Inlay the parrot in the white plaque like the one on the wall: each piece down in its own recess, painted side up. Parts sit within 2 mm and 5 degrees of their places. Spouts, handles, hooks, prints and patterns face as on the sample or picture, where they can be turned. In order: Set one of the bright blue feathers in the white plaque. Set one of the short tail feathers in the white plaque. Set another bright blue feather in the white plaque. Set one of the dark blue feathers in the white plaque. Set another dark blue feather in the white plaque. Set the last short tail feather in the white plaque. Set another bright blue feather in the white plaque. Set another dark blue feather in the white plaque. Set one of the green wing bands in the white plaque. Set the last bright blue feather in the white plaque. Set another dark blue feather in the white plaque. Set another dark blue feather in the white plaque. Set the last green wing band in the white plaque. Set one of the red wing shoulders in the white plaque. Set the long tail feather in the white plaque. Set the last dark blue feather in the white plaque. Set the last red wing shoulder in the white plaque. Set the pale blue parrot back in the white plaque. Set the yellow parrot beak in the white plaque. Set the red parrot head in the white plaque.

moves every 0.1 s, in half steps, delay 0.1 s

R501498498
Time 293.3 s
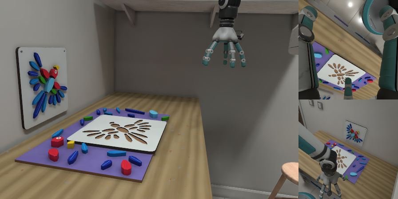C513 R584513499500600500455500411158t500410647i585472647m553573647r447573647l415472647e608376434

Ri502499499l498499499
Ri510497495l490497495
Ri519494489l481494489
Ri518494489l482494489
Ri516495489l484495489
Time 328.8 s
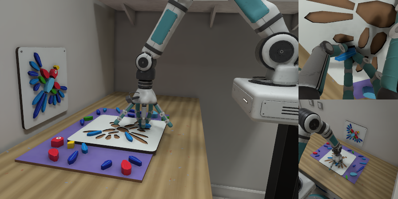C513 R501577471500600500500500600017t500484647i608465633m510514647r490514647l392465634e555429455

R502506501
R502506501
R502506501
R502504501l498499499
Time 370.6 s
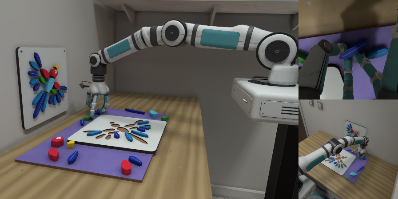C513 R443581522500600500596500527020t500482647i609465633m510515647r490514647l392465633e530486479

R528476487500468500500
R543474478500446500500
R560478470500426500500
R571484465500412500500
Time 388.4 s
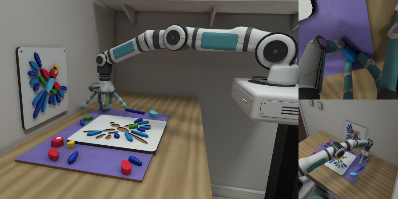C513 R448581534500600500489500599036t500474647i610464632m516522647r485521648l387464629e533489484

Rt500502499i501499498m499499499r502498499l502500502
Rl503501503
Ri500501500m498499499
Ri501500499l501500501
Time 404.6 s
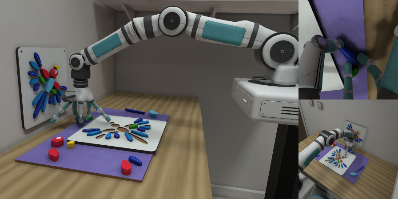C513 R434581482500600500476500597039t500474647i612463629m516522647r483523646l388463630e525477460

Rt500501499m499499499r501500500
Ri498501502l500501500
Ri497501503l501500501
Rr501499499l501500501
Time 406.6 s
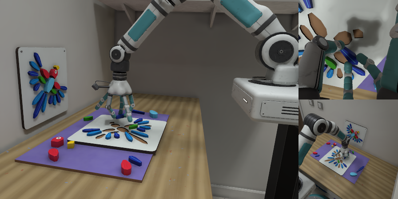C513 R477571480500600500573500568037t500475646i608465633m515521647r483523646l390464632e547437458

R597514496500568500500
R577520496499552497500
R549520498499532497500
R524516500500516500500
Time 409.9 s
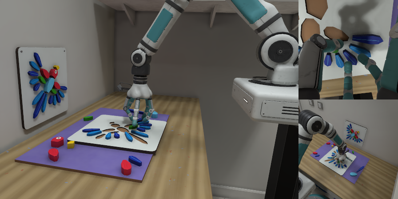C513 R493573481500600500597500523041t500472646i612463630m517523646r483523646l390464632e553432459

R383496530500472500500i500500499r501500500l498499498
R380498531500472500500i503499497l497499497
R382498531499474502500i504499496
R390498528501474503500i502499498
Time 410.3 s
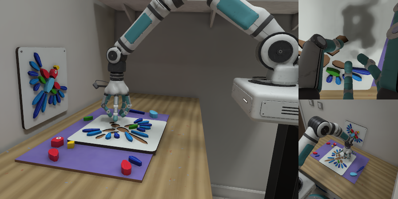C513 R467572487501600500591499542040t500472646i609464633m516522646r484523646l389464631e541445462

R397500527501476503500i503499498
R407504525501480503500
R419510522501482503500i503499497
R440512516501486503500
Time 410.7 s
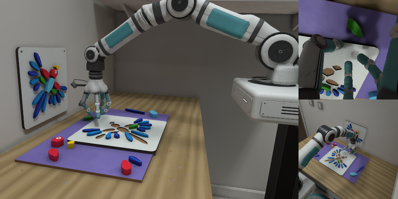C513 R445573494501600500582499558039t500472646i611464631m516522646r484523646l389464631e531464465

R465512508499492502500
R487506505499496502500
R497502501
hold
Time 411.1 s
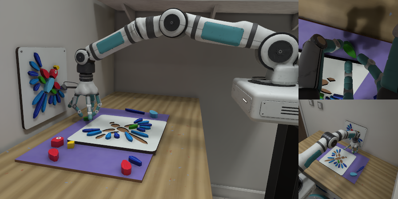C513 R436576496501600500577499564039t500472646i612463629m516522646r484522646l389464631e526478466

hold
hold
R502502501
R502506501
R502510501
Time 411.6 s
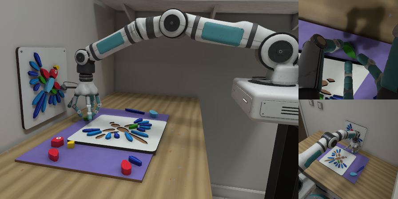C513 R435577496500600500577500564039t500472646i612463629m516522646r484522646l389464631e526478466

R502514501
R502512501
R502508501
hold
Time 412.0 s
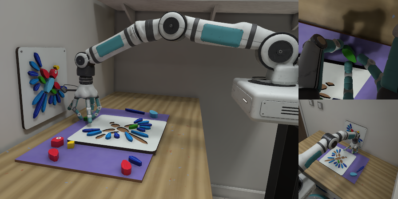C513 R435580496501600500577500564039t500472646i612463629m516522646r484522646l389464631e526481466

hold
Rm499499500r500499500l499500499
Rt500504500m497496500r502497500
hold
Rt500504500m497496500r502497500
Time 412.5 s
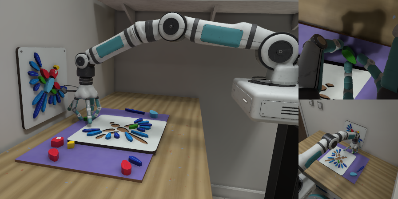C513 R435580496500600500577500564037t500473646i612463629m515521647r484522646l389464631e526481466

Rt500504500m497496500r502497500
Rt500504500m497496500r502497500
Rt500500499i499500501m499499499r500499500
Rt500500499i498501502l499500499
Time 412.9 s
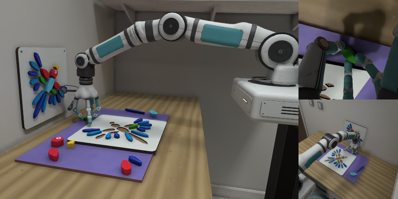C513 R435580496500600500577500564030t500477647i612463629m513518647r486519647l390464632e526481466

Ri497501503r501500499
Rl499500499
Rl499499499
hold
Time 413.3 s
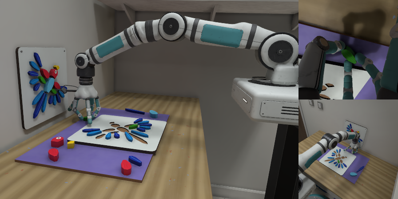C513 R435580496500600500577500564031t500476646i610464631m513518647r486519646l391465633e526481466

hold
Rl499500499
Ri500500499
R503498499
Rl501500501
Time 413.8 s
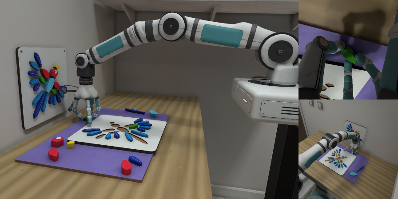C513 R435580496500600500577500564031t500476646i609464632m513518647r486519646l390464632e526481466

hold
hold
R506490496l500500499
R511484490502502501500
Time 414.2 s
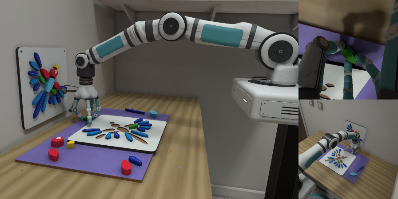C513 R435580496501600500577500564031t500476646i606465635m513518647r486519646l391464633e526481466

R525476474501504503500
R542472456500504500500m499500500
R560474437500506500500
R573484424500508500500
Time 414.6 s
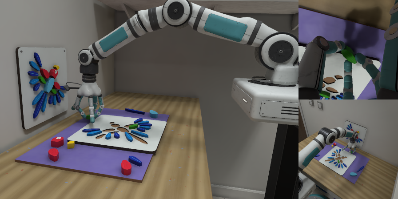C513 R442575488500600501579500562031t500476646i606465635m513518647r486519646l394465635e528468463

R578490417498508499500
R578496417498508499500
R578500417499508497500
R575500420499508497500
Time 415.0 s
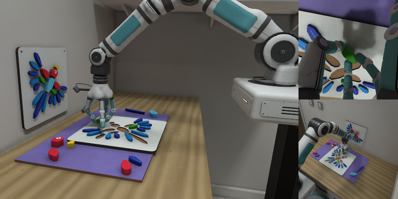C513 R458574470499600500583500557031t500476646i606465636m513518647r486519646l394465635e536450455

R564502433500506500500
R550506448500504500500
R531508470
R515506487498502499500
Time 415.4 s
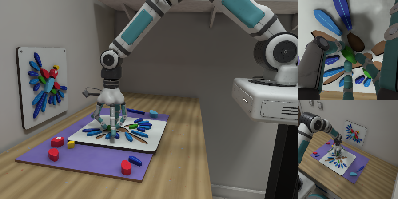C513 R470575456500600501585500553031t500476646i606465636m513518647r486520646l394465635e542440448

R506502496m499499499
hold
R502498501
hold
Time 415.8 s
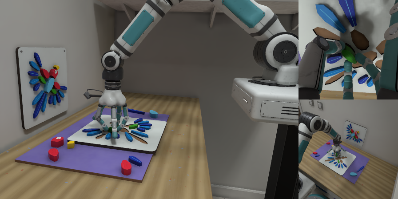C513 R471576455500600500585500552031t500476646i606465636m513518646r486519646l394465635e542440447

hold
R501500503
R501504503
R502506501
R500506500
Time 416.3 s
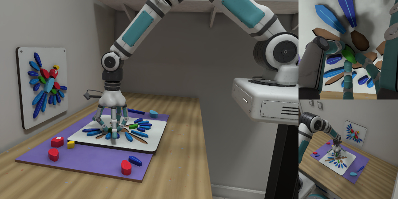C513 R471577455500600500585500552031t500476646i606465636m513518646r486519646l394465635e542441447

R502506501
R502506501i504499497l496499497
Ri501500499m499500500r500499500l499500499
Rt500499500i500500501m500501500r499500500l500500501
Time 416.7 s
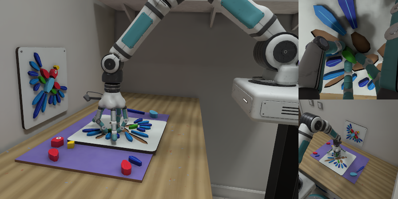C513 R471579455500600500585500552031t500476646i606465635m513518646r486520646l394465635e541441447

Rr499501500
Rr500501500
hold
hold
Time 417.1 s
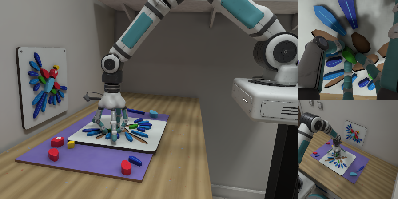C513 R471579455500600500585500552033t500475646i605466636m514519647r485520646l395466636e541442447

hold
Ri501500500l499500500
hold
hold
R504498502
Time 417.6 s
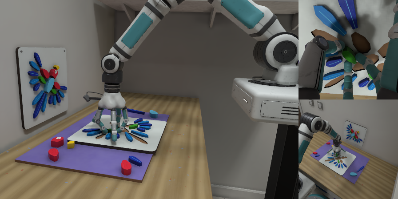C513 R471579455500600500585500552033t500475646i606466635m514519647r485520646l394466635e541442447

Ri499500501l501500501
R504498502500498500500
R504498502500496500500t500501500i507498494m499499500r501499500l493498494
Rt500504500m497496500r503496500
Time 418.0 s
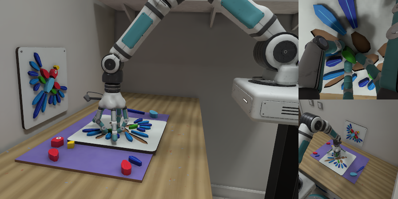C513 R471579455500600500585500553033t500475646i606466636m514519647r485520646l394466636e541441447

R500498500t500499500i504499496m501501500r500501500l496499496
Ri503499497m502502500r500501500l497499497
Rt500498500m502503499
hold
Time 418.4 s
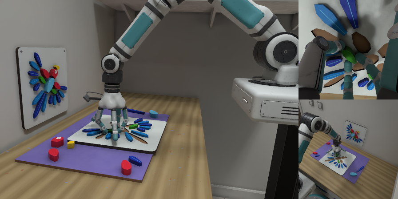C513 R471579455500600500584500554033t500475646i610465632m514519647r485520647l390465632e541442447

Rm500501500
Ri503499497
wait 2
R502490501
R502484501
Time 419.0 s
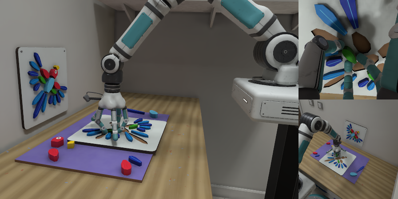C513 R471579455500600500584500554035t500474647i612464630m515521647r486520647l389464631e541442447

R503478497500496500500
R507476490500492500500t500498500m501501500r498502500
R512478468500482500500t500495500m503504500r496504500
R522486444500468500500t500494500m504505500r496506500
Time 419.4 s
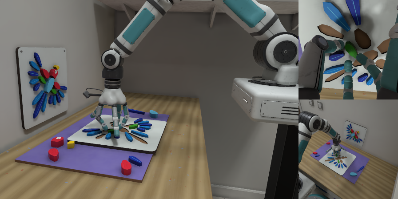C513 R471574453500600500582500558037t500473647i612464630m515521647r485521647l389464631e543439446

R529492419500454500500t500495500
R536498404500444500500
R537498396500438500500r499501500
R539498392498436499500
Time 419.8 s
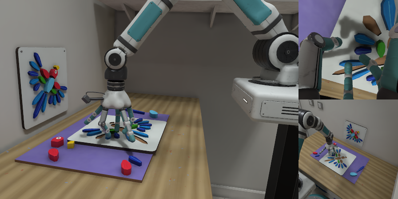C513 R478573434500600501555499583049t500468647i612464630m518526647r481526647l389464631e546435438

R537498391498436499500
R538498394498438499500
R537498396498438499500
R538500399498440499500
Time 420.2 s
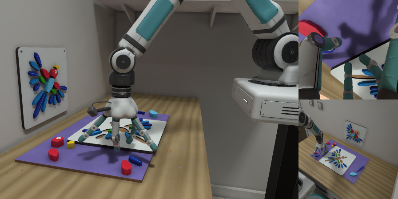C513 R485573410500600501510499599049t500467647i612464630m519526647r481526647l389464631e550433427

R531504413498450499500
R524506434498462499500
R513508462497476501500
R508508484499488502500
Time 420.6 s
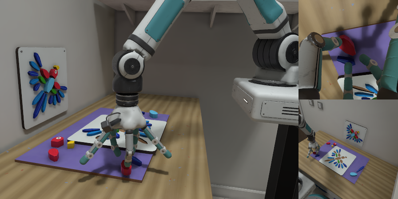C513 R491574393500600500475500597049t500467647i612464630m519526647r481526647l389464631e552433417

R506504496
hold
R502498501
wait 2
R501502503
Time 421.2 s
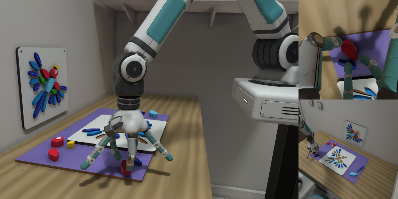C513 R491576391500600500472500596049t500467647i612464630m519526647r481526647l389464631e552434416

R501506503
R502510501
R502514501
R502512501
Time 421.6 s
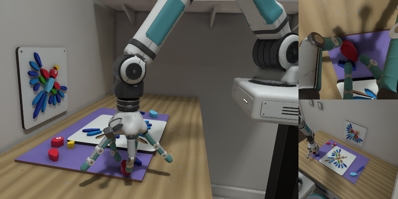C513 R491577391500600500472500596049t500467647i612464630m519526647r481526647l389464631e551435416

R501508503
R501504503
hold
hold
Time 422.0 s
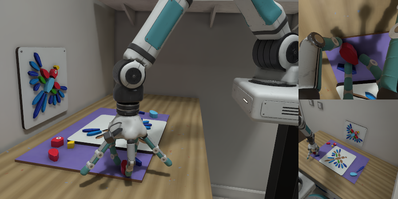C513 R491580391500600500472500596049t500467647i612464630m519526647r481526647l389464631e549436415

Rt500502500i501499499m499499500r501498500
Rt500505500m497496500r503496500
Rt500505500r503496500
Rt500505500m497496500r503496500
Rt500505500m497496500r503495500
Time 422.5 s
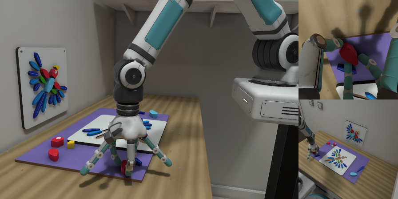C513 R491580391500600500472500596042t500471647i612463629m517523647r483523647l389464631e549436415

Rt500502499m499499499r501498499l499499499
R504498502i499501501m499499499
Ri498501502l501500500
Rt500501499r502499499
hold
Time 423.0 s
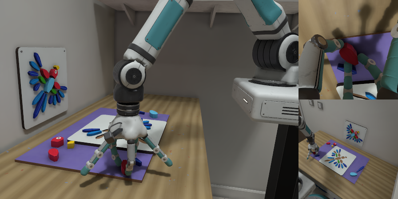C513 R491580391500600500472500596040t500472647i612464630m516523647r483522647l389464631e550436415

Rl502501502
R502496501498502499500
R502490505
R500482515500504500500
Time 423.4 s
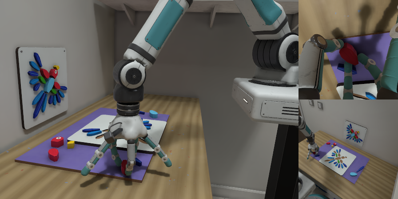C513 R491580391500600500473500596040t500472646i611464631m516523647r483522647l391464632e550436415

R498472537500512500500
R497466558500522500500
R494468583500530500500
R494476603500536500500
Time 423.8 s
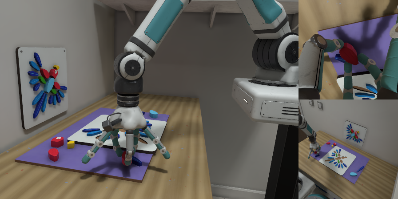C513 R490574399500600500482500598040t500472646i611464631m516523647r483522647l392465633e552433420

R494486614500540500500
R493492616502542501500
R493498616502542501500
R493498616502542501500
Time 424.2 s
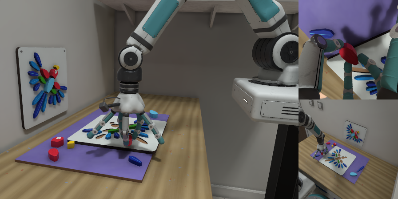C513 R489571422500600499511501599040t500472646i611464631m516523647r483522647l392465633e553429432

R492498617501542498500
R492498617501542498500
R493498616502542501500
R492498613502540501500
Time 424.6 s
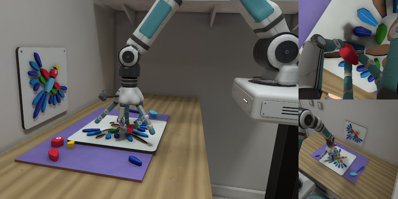C513 R487571448501600499542500591040t500472646i611464631m516523647r483522647l392465633e552430443

R493500605502538501500
R494504594502534501500
R499510570502524501500
R500516544500514500500
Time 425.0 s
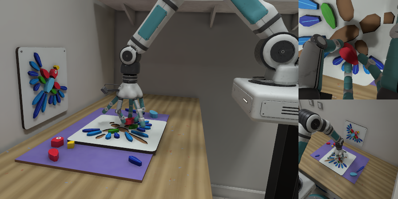C513 R486572471500600500566500575040t500472646i611464631m516523647r483522647l392465633e551432454

R500514520500508500500
R499512506
R502506501502500501500
hold
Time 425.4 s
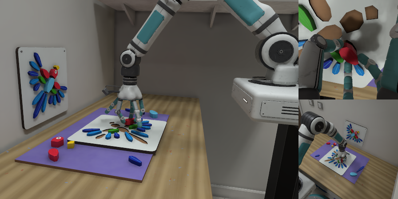C513 R485575477500600499572500570040t500472646i611464631m516523647r483522647l392465633e549435457

hold
hold
R502500501
R502504501
R502508501
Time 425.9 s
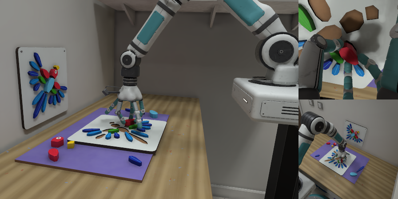C513 R485576476500600500572500570040t500472646i611464631m516523647r483522647l392465633e549435457

R502508501500502500500
R502506501
R502504501t500501500r501500499
R502502501t500501500m500499500r501500500
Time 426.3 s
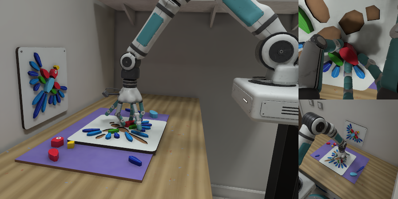C513 R485578477500600500572500569040t500472646i611464631m516523647r483522647l392465633e548436458

Rt500499500m500501500r500501500
Rm500501500
Rm500501500r499501500
hold
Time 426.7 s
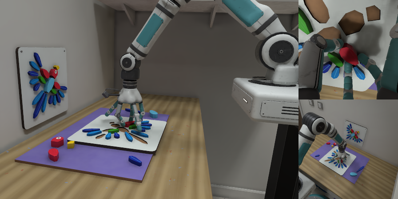C513 R485578477500600500572500569042t500471647i611464631m517523647r483523647l392465633e547437458

hold
R503492499m501501500
R502484501i501500499l497499498
R501478507500498500500l496499497
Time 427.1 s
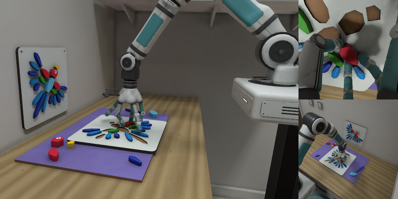C513 R485578476500600500572500569043t500471646i611464631m517524647r482524647l392465633e548436458

R501476518500496500500t500501500i502499498m498498500r502498500l496499496
R500480544500492500500t500505500m496495500r503496500
R497484573500488500500r503495500
R495492601500484500500t500502500m499498499r501498499
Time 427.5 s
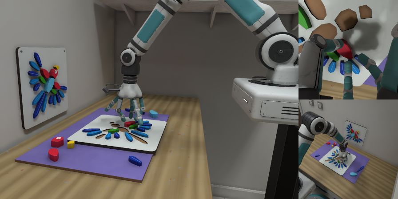C513 R485573481500600500570500572039t500473646i613463629m516522647r484522647l389464631e550435459

R496498619500480500500t500501500i499501501m499498499r502498499l498499498
R494500627500478500500t500501500i500501500r501499500l496499496
R494498627500478500500i499500500r501499500l497499497
R495500625502478501500i498500501
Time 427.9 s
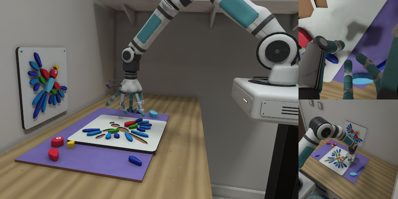C513 R484572506500600500559500581032t500476646i612464630m514519646r486519646l391465633e549440471

R497504622502478501500t500501500i498500502m499499500l498499498
R497512607500482500500
R495518586500486500500i502500498
R497518554502490501500l496499496
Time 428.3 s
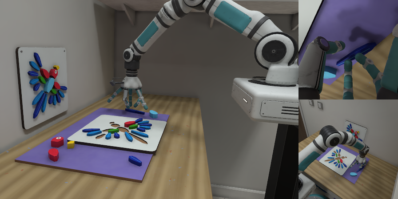C513 R483574532500600499546501589031t500477646i611464631m513518646r486519646l392465633e549450483

R500512524m500501500
R501504507
Rl498499498
hold
